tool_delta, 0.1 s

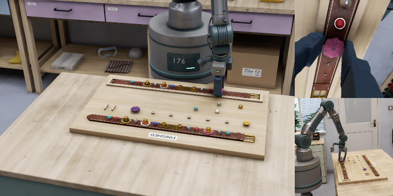R 258 838 1467, 6 98 20, 26 -20 94, 33. Camera 888, -2 51 86, 100 3 0

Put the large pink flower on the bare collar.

R500500502500500500497
